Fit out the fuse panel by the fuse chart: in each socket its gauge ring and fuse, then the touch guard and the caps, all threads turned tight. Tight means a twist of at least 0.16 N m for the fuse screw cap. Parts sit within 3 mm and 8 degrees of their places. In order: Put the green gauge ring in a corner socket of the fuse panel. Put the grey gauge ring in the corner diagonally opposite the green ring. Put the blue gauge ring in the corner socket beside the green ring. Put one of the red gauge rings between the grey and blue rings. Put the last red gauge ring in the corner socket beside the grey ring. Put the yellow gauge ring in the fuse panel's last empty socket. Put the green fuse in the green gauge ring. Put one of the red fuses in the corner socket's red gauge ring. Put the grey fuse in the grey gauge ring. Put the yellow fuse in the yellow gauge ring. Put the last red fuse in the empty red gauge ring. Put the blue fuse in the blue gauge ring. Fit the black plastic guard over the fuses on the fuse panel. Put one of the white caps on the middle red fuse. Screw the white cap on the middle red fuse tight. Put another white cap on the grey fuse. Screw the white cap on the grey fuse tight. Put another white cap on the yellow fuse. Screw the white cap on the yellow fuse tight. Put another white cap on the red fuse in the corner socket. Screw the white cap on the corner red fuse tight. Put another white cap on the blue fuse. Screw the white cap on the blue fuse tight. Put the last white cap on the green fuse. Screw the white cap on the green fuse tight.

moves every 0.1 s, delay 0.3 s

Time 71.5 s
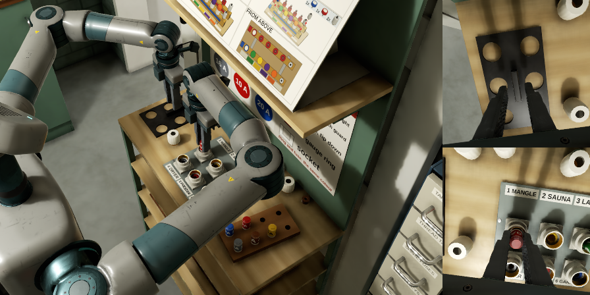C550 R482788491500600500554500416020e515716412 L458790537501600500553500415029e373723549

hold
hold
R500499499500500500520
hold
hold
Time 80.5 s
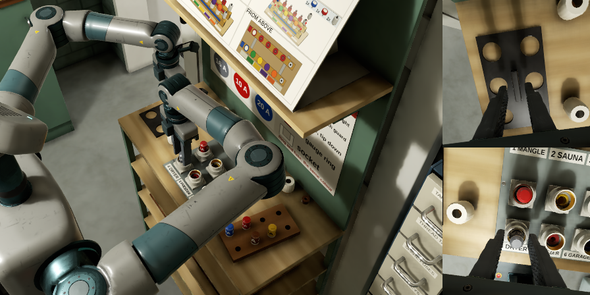C550 R467788481500600500554500416040e516714411 L458790537501600500553500415029e373723549

R537483463e526488458
R544492455
R547497452
R547499452
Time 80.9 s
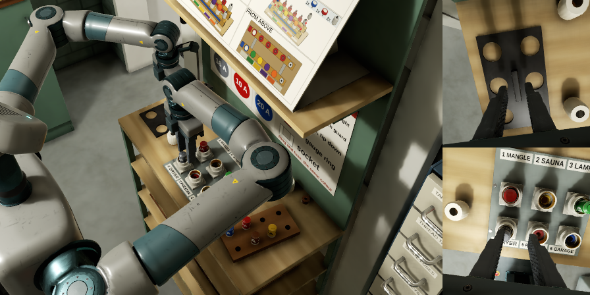C550 R474780474500600500554500416040e521708403 L458790537501600500553500415029e373723549

R547499452
R547499452
R547499452
R547499451e516504439
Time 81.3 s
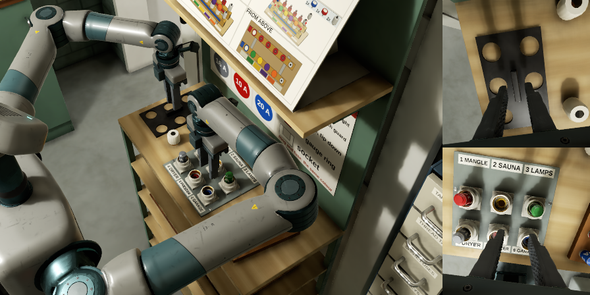C550 R490780458500600500554500416040e531709383 L458790537501600500553500415029e373723549

R547500451e512503441
R548499451e509504441
R548500452e506505443
R546502454
